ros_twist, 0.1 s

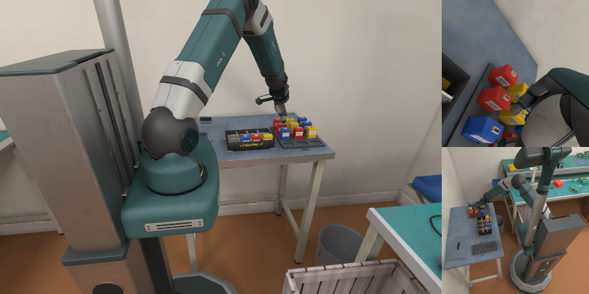R 480 477 91, 30 -14 -94, 27 96 -5, 23, tips 15 21 124, 15 73 125, 6 43 74. Base. Camera 131 -425 497, 6 87 -49, 100 -9 -3

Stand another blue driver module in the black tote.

twist: {linear: {x: 0.024, y: -0.019, z: -0.103}, angular: {x: 0.00, y: 0.00, z: -0.09}}
gripper: {position: 0.022}
thumb: {thumb_x: 0.000, thumb_y: 0.000, thumb_z: 0.000}
index: {index_x: 0.000, index_y: 0.000, index_z: 0.000}
middle: {middle_x: 0.000, middle_y: 0.000, middle_z: 0.000}
cmd_vel: {linear: {x: 0.000, y: 0.000}, angular: {z: 0.00}}
